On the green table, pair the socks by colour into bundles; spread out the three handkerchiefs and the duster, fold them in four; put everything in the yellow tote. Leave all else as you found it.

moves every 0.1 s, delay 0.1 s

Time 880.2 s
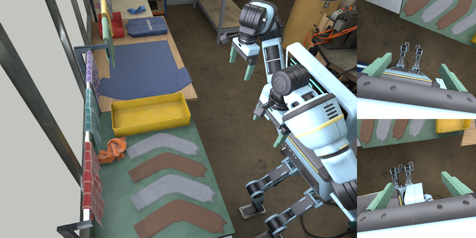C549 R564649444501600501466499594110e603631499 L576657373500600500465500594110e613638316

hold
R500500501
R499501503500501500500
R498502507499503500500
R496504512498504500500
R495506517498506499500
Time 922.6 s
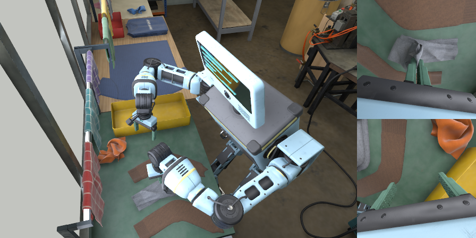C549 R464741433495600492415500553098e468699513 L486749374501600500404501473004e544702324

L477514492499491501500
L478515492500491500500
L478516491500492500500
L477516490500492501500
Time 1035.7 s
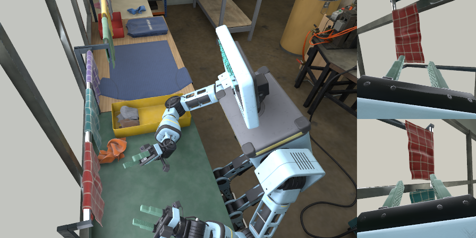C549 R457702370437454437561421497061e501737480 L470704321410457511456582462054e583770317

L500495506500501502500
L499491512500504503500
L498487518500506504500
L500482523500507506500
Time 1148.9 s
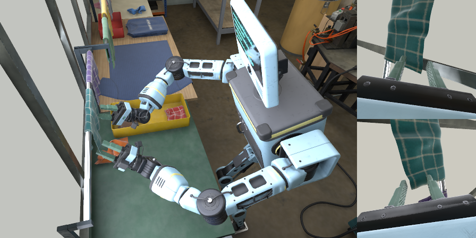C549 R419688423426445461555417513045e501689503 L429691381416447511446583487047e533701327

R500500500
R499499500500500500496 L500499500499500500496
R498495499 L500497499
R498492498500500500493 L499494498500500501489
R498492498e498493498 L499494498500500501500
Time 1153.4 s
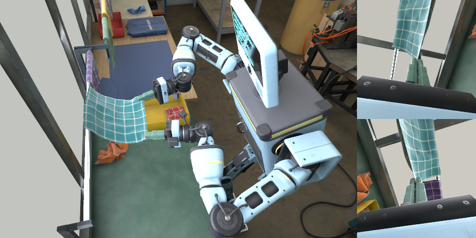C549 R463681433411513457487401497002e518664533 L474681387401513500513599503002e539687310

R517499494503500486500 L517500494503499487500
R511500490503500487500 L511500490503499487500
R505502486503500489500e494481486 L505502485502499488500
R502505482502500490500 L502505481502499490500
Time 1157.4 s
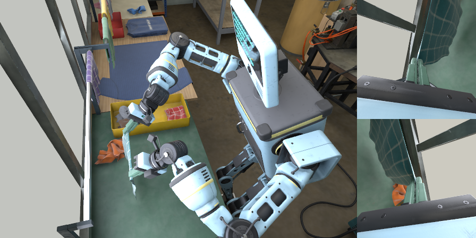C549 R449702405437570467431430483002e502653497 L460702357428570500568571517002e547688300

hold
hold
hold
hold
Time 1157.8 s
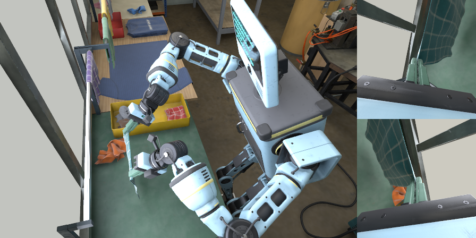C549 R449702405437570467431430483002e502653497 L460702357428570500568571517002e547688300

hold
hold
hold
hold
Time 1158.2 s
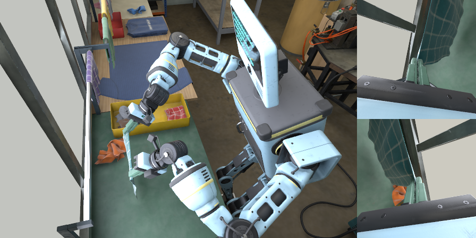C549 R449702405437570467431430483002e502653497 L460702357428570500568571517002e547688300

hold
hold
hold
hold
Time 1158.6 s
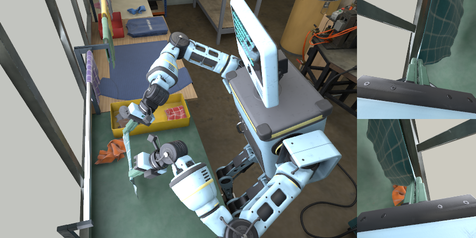C549 R449702405437570467431430483002e502653497 L460702357428570500568571517002e547688300

hold
hold
hold
hold
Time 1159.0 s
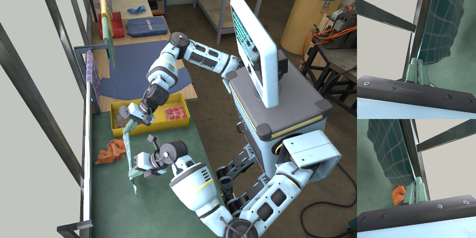C549 R449702405437570467431430483002e502653497 L460702357428570500568571517002e547688300

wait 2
Le501495498
Le502485495
Le503478494
Le503476495
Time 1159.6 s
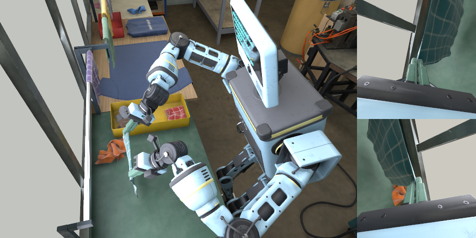C549 R449702405437570467431430483002e502654497 L460702357428569500568571517002e547685299

L500499500e504475495
Le504476496
Le504477497
Le503482499
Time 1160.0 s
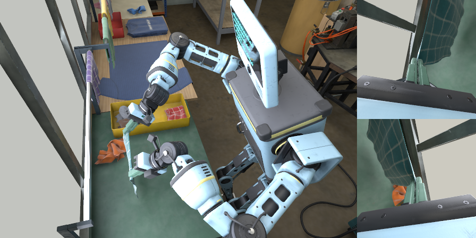C549 R449702405437570467431430483002e502654497 L460702357428569500568571517002e549674298

hold
hold
hold
hold
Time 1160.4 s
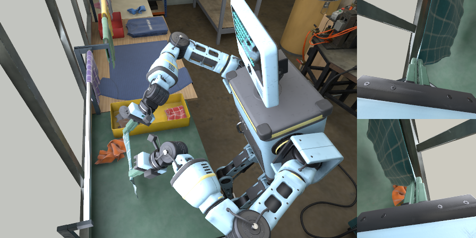C549 R449702405437570467431430483002e502653497 L460702357428569500568571517002e549670298

hold
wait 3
R503504500500500499500 L503503501501500499500
R507507501 L507507501501500498500
R511511503501500498500 L511511502500500497500
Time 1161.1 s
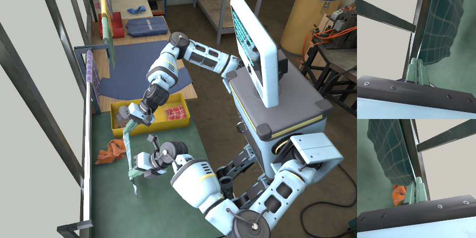C549 R449702405437570467431430483002e502654497 L461702357428570500569570517002e549670297

R514515504501501497500 L514515503500500497500
R516518504501501496500 L517518503500500496500
R518520504502500496500 L518519503501500495500
R518520505502500496500 L519519504501500496500
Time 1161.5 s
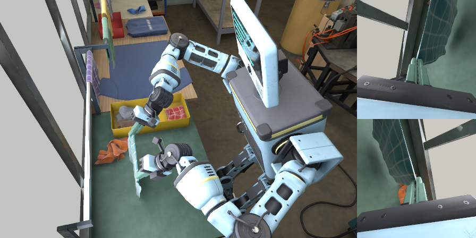C549 R455708406440573468428433483002e502656499 L467708358432573500572567518002e551672296

R518520505501501496500e500502503 L519520504500499496500
R518520505501501496500e500502502 L519520504500499496500
R519520504502500497500 L519519504500500496500
R518519504502500497500 L518518504500500497500
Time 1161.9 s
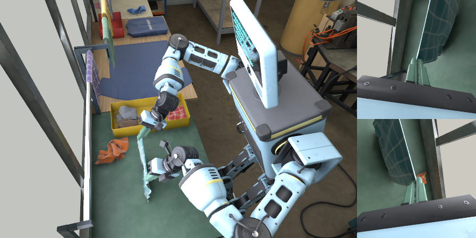C549 R463717409443577470424437482002e502658500 L475717360436577500576563519002e552676294

R519522504502501497500 L518522504500499496500
R518520504501501497500 L518520504500499497500
R518520504501500497500 L518520504500500497500e501505499
R518520504501500497500 L518520504500500497500
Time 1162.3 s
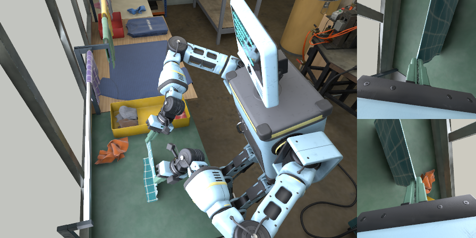C549 R471725410446580472422441481002e501661500 L483725362440580500578559520002e553679294

R518520504502501497500 L518520504500500496500
R518520504502501497500 L518520505500499496500
R518520504501500497500e499506498 L518520504500499497500
R519520504501500496500 L518520504500500497500
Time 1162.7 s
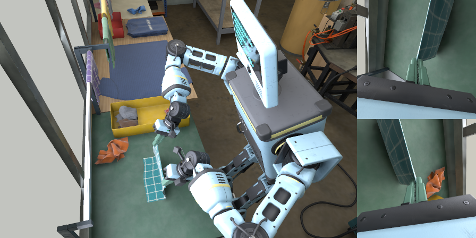C549 R479734412449582475419444480002e500665500 L491734364444583500581555520002e553682293

R519520504501500496500 L518520504500500496500
R518522504502501496500 L519522505500500495500
R517521504502501496500 L518520505500500496500
R518521504502500496500 L518520504500499496500
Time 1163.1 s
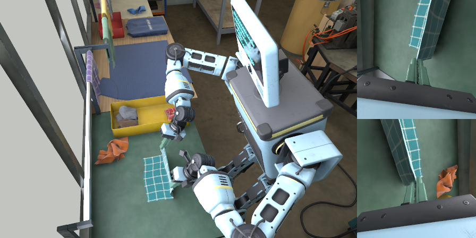C549 R487743414454585476416449480002e499669499 L499743366448586500584551520002e554687294

R518521504502500496500 L518521504500499495500
R518521504502500496500 L517521504500500495500
R518521503502500496500e497509494 L517520504500500496500
R518520503502501496500 L519520505501499496500e499510502
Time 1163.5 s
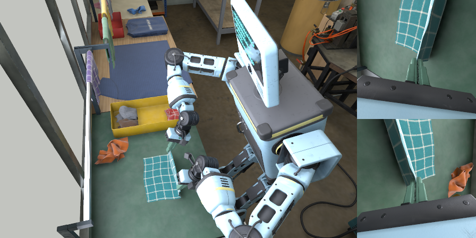C549 R495752416459589479414455478002e499675497 L506752368454589499587545521002e554692295

R518519504502501495500 L520519505500499495500
R519517505502500495500 L519517504500500494500
R521518505503500494500 L520518504500500493500
R521517504504501493500 L521516505500499492500
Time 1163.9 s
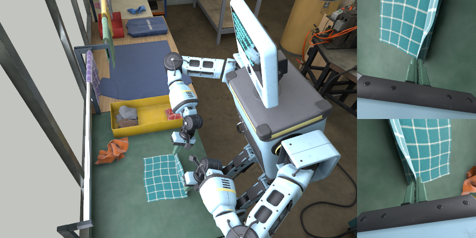C549 R503760418465592482411461478002e498679495 L515760370460592499590539522002e553696296

R522516505504501491500 L522516505500499490500
R521514505504501492500 L520514505500500491500
R519512504504500493500 L518512505500500492500
R515509503503500494500 L515509503500499494500
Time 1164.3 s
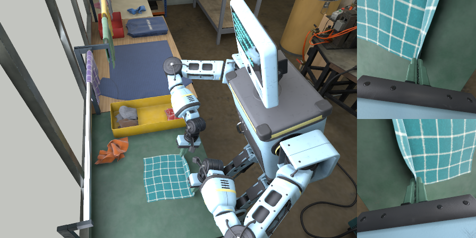C549 R512767421475596488407472477002e498684492 L524767372472596499594527523002e553700298

R510506502502501496500 L511506502500499495500
R505503501 L506503501
R501501500500500499500
R500500500
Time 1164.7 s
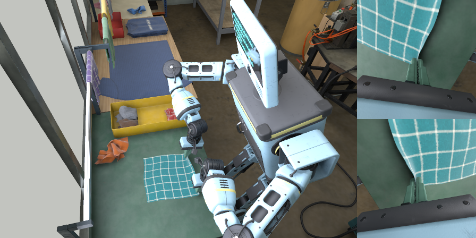C549 R517770422480598492405479477002e498686491 L528770373479598499595521523002e553702299

hold
R500500500500500500510 L500500500499500500510
R501500500501500498500 L501501500499500498500
R502500501502500495529 L501501501500500495528
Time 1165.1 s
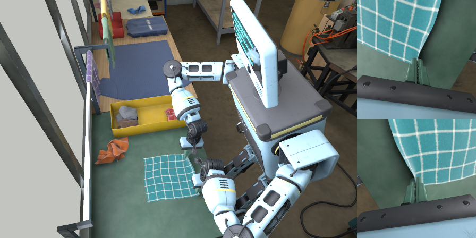C549 R517770422481598491405479477005e498686491 L529770373479598499595521523006e553702299

R502500501504500493500e499494496 L501500501500500492500
R502500501505501491512 L502500501499500490512
R504498501504502492500 L502497501500501491500
R505495502502503494500 L502494501501502493500
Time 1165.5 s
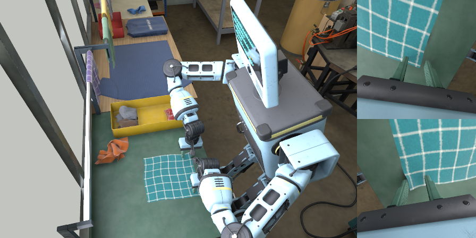C549 R517770422490599497403490476038e497684490 L529770374490599498597510523038e551701300

R505490502501503495500 L502490500501503495500
R504487502501502496500 L501487499500503497500e497489499
R503487501501502497500 L501487499500502498500e497489499
R503490500 L501490500500501498500
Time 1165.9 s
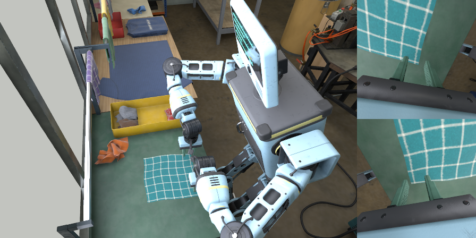C549 R519766423498600500402498480038e497682491 L530766374498600499598502520038e550698300

R502495500500501499500 L500495500500501498500
hold
L500500500
hold
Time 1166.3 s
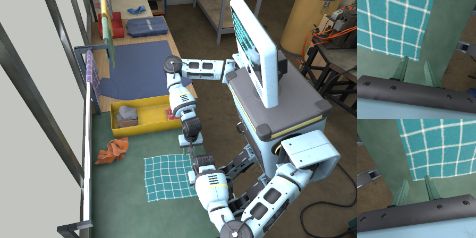C549 R520763423500600500402500481038e497681491 L530763374500600499598500518038e549696300

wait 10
R500502500 L500503500
R500505500 L499506500
R500509500 L498509500
R500511500 L497511500
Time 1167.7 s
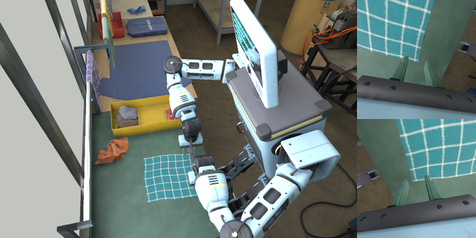C549 R520764423500600500402500481038e497682491 L530764374500600499598500518038e549697300

R500512500 L497512500
R499512500 L498511500
R499510500 L499509500
R500507500e500501498 L499507500
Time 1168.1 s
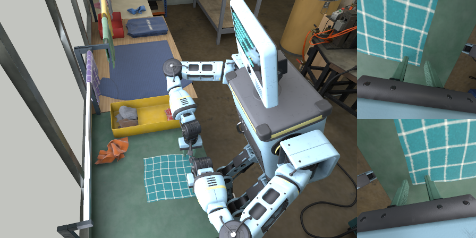C549 R520769423500600500402500482038e497685490 L529769374500600499598500518038e550700301

L499504500
hold
hold
hold
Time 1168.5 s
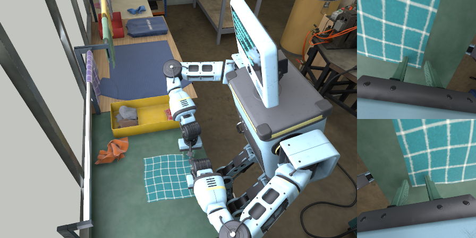C549 R520771423500600500402500481038e497685490 L529771374500600499598500518038e550701301

R500501500 L500500500
L500501500
R500502500 L500502500
R500503500 L500503500
hold
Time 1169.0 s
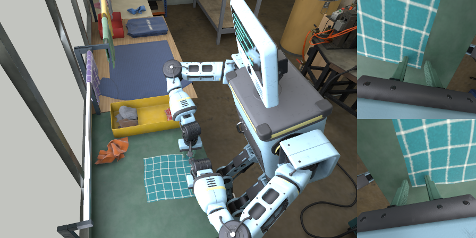C549 R520772423500600500402500482038e497686490 L529772374500600499598500518038e550701301

R500502500 L500502500
R500502500 L500502500
R500503500 L500503500
R499502500500500500494 L499502500500500500494
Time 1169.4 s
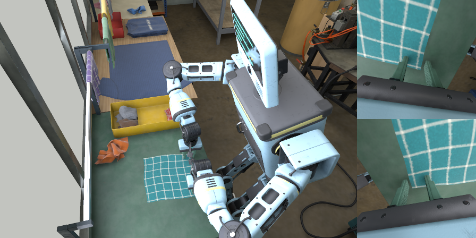C549 R520773423500600500402500482038e497686490 L529773374500600499598500518038e550701301

R498501500 L497501500
R497500500500500500494 L496500499500500500489
R496501500 L496500499
R496502499500500500493 L496501499500500500493
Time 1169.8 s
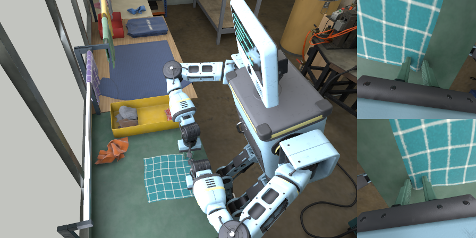C549 R519773423500600500402500482026e498687490 L528773374500600499598500518026e550701301

R496502499 L496502500
R496503500500500500494 L496503499500500500494
R495503500 L496503499
R496502500500500500494 L496503499500500500494
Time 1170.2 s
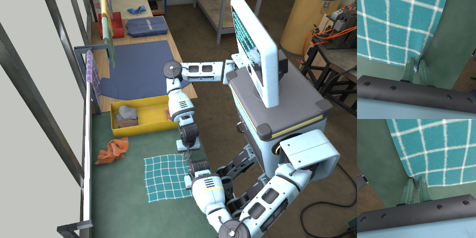C549 R518773422500600500402500481013e498686490 L526773373500600499598500518013e549701302

R495502499500500500494 L496502499500500500494
R497503499500500499495 L497502499500500500495
R498502500
R499502501500500500500
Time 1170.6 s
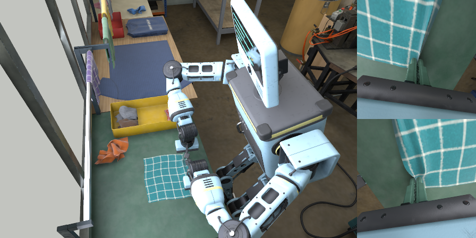C549 R516773422500600500402500481002e498686490 L524773373499600499598501518002e549701302

hold
hold
hold
R499498500 L500498499
R499493500 L499493499
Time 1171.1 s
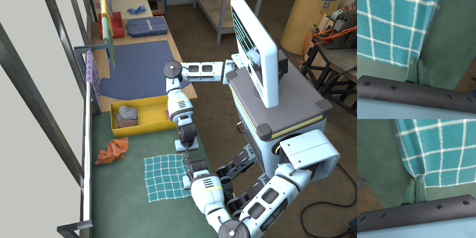C549 R516773422500600500402500481002e498686490 L524773373499600499598501518002e549701302

R497486500500501500500 L497487499
R496482500 L496482499500500499500
R494481499500501500500 L494480500501501499500
R492481499500501499500 L492481499
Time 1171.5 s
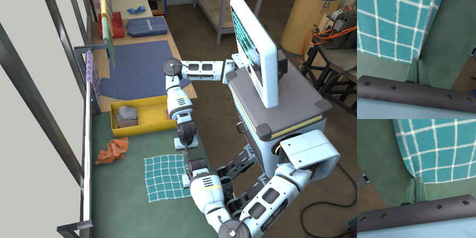C549 R515768422500600500402500482002e497683491 L523768373500600500598500518002e549699301

R489482499501501498500 L490482499500500499500
R487483499501501497500 L487483499500500497500
R484484498501500497500 L484484499501500497500
R481485498500500497500 L481485498501500497500
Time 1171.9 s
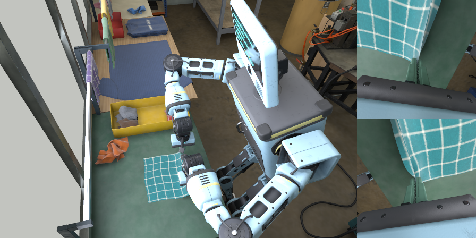C549 R510760421502600501401502484002e498679493 L519760372502600500598498517002e547694301

R479487498500500497500 L479487497500500496500
R478488498500500497500e500492498 L477489497500500496500
R477491498501500497500 L477492497501500497500
R477494498501500496500 L477494497501500497500
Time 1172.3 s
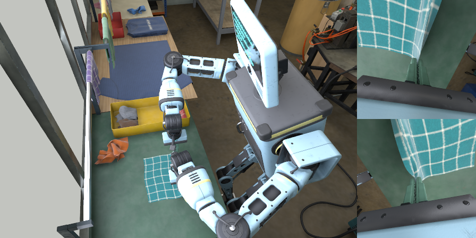C549 R502754420507600501402507483002e498676493 L510754371508600501598492517002e545691304

R478499498501500496500 L478498497500500496500
R479502498501500496500 L478501498500500496500
R479506498501500495500 L479506498501500496500e491500513
R478508499501500495500 L479509497501500495500
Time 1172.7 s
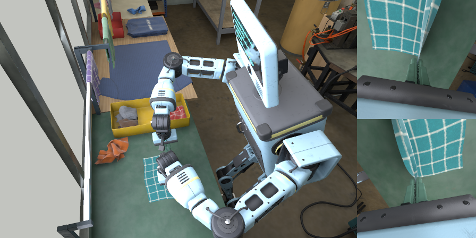C549 R492753419513599502402513483002e497677491 L500753370513599502598486517002e541691308

R479511499501500495500 L478511497501500495500
R479513499501500495500 L479513498501500495500
R480513498501500496500 L480513497500500496500
R482513498501500496500 L482513497500500496500
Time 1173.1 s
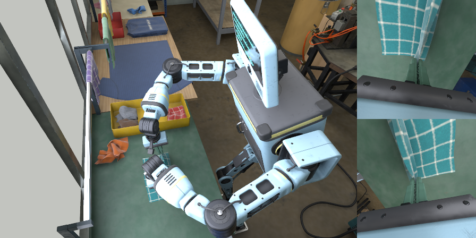C549 R483758418521598504404522484002e497682485 L491758369521598504596478517002e537693316

R483515498500500496500 L483515498500500496500
R484516499500500497500 L484516498500500497500
R486516499501500497500e501509483 L486516498500500497500
R488515499501500497500 L488515498500500497500
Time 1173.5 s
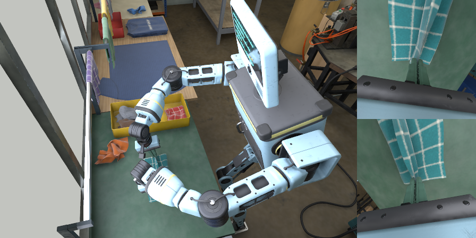C549 R475764417527596504405528484002e497688478 L483764368527596505595472517002e533696325

R491512499 L491513498500500498500
R494509500500500499500 L494508498500500499500
L497505499
hold
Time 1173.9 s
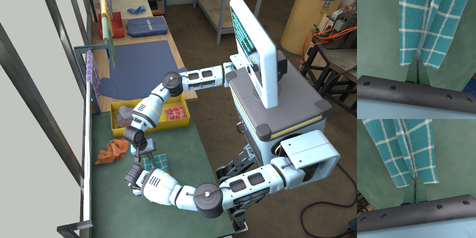C549 R471769416530595505406531484002e498691472 L479769367531595506594469516002e531699332

hold
R500500500501500500500
hold
hold
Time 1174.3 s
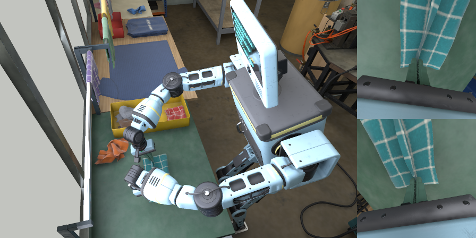C549 R471769416531595505406531484002e498692472 L479770367531595506594469517002e531700333

R497500500500500501510 L497499499500500500510
R494500500500500501530 L494499499500500501530
R492498499500500502500 L492497500500500502500
R492496498499499503509 L491495500499500503516
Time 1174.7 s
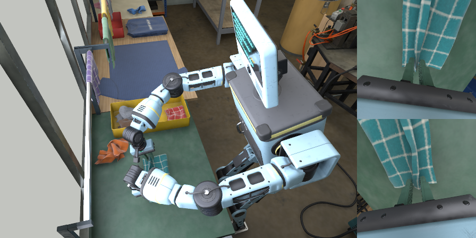C549 R470769416530595505406530484019e498692471 L478770367530595506594469517012e531699334

R493489498499499506500 L492489499499501506500
R494484499499500508500 L495483499499500508500e502486482
R496480500499501509500 L497479498498498509500
R498479502499502509500 L499480499498497509500
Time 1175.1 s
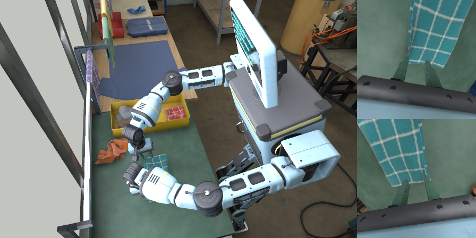C549 R467765416522597504404522483035e497688473 L474765366522597504596477517035e531696331

R499479505499504507500 L501483499498493507500
R501480507499506506503e499482519 L503484498499489506503
R502483510499507506500e500483520 L505486498499488506500
R504484512500508506500e502484522 L508488496498488505500
